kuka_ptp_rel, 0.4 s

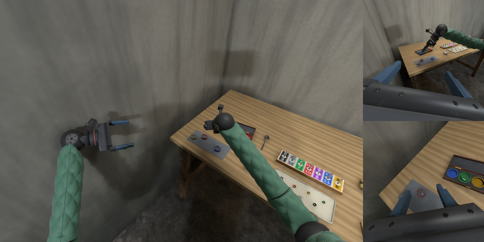R joints 27 22 -32 103 -165 74 26, 864 -129 123, 68 13 -72, 18 -98 0, 65. L joints 4 14 15 117 85 -81 110, 672 267 235, 44 -88 -19, -88 -38 -29, 110. Torso joints 796. Camera 146 5 765, 76 4 -65, 5 -100 0

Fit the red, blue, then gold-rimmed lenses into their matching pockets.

R: PTP_REL {A1 2.94, A2 -1.63, A3 -3.88, A4 -6.00, A5 0.14, A6 -0.20, A7 1.71}
L: PTP_REL {A1 -0.05, A2 0.02, A3 0.08, A4 0.24, A5 0.00, A6 0.00, A7 0.17}
SET_torso({t1 -1.0})
